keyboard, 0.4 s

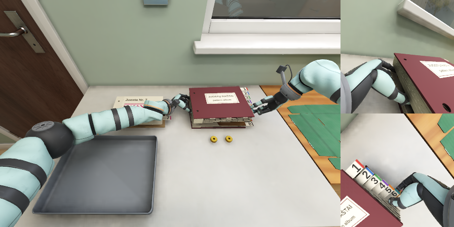R 340 398 360, -88 48 -2, 48 88 1, 6, tips 13 26 104, 13 52 105, 5 37 62. L 100 430 413, 88 47 2, 2 0 -100, 49, tips 12 2 105, 13 -81 106, 5 -37 62. Base. Head -2 31. Camera 455, 1 76 64, 100 -1 0

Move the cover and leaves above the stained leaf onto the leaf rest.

R> r20 k1 x1 L> r21 k1 thumb 0 1 -1
